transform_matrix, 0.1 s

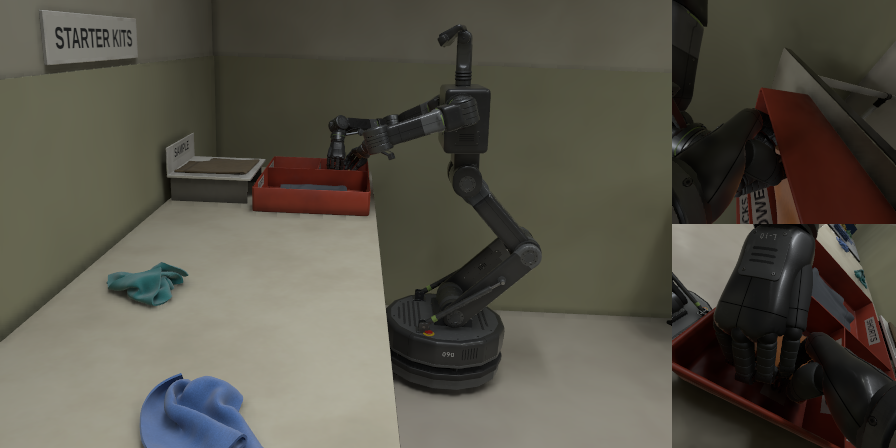R 493 -124 37, 0 -6 -100, -5 100 -6, 0, tips 12 35 125, 22 49 125, 4 51 127, -13 47 122, -28 49 109. L 441 -114 45, 55 3 -84, -6 100 0, 33, tips 15 -23 124, 21 -71 126, 4 -71 125, -13 -70 122, -28 -72 109. Base. Camera 319 2493 602, 7 -95 -29, -100 -8 4
right matrix: -0.999 -0.049 0.003 0.493 -0.049 0.997 -0.061 -0.124 0.000 -0.061 -0.998 0.037; gripper: 0.000; thumb: 0.012 0.035 0.125; index: 0.022 0.049 0.125; middle: 0.004 0.051 0.127; ring: -0.013 0.047 0.122; little: -0.028 0.049 0.109
left matrix: -0.834 -0.057 0.548 0.441 -0.046 0.998 0.033 -0.114 -0.549 0.002 -0.836 0.045; gripper: 0.033; thumb: 0.015 -0.023 0.124; index: 0.021 -0.071 0.126; middle: 0.004 -0.071 0.125; ring: -0.013 -0.070 0.122; little: -0.028 -0.072 0.109
base: 0.000 0.000 0.000

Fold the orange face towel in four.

right matrix: -0.999 -0.050 0.003 0.493 -0.050 0.997 -0.062 -0.123 0.000 -0.062 -0.998 0.036; thumb: 0.017 0.052 0.119; index: 0.020 0.039 0.122; middle: 0.004 0.044 0.123
left matrix: -0.834 -0.057 0.548 0.442 -0.047 0.998 0.033 -0.115 -0.549 0.002 -0.836 0.045; gripper: 0.032; index: 0.021 -0.070 0.125; ring: -0.012 -0.071 0.121; little: -0.028 -0.073 0.109
